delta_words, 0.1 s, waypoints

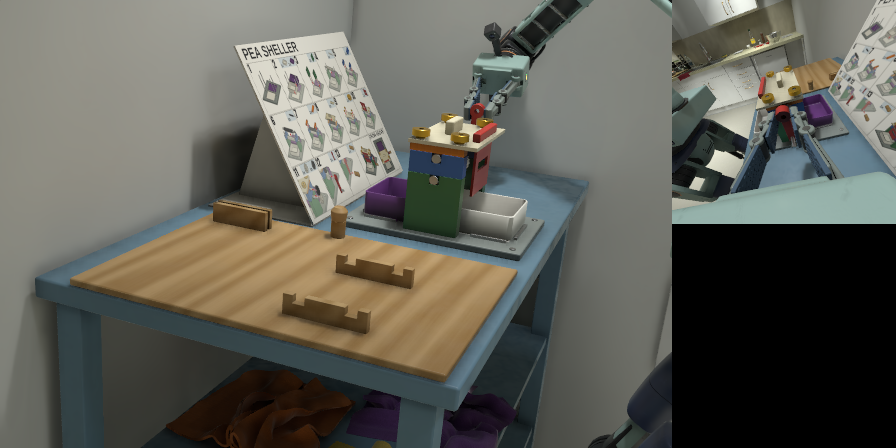R 266 234 1417, -37 31 -88, -92 2 39, 23. Base. Camera 1262, 2 31 95, 100 -6 0

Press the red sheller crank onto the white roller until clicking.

R left 1 down 29 near 1 tipaway 1 cw 1 tipright 4 close 21 B500500500
